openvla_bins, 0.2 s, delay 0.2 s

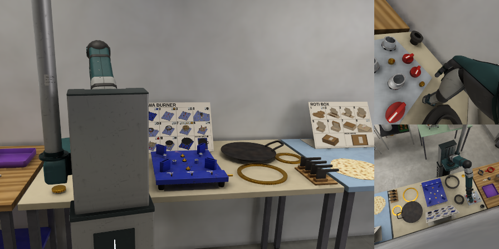R -504 90 1790, -3 97 26, -32 -25 91, 42, tips 15 4 125, 15 78 125, 6 43 74. Base. Camera 1464, 3 -97 -26

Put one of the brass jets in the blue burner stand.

128 128 128 128 128 128 63 128 132 128 128 127 128 128 128 128 128 128 128
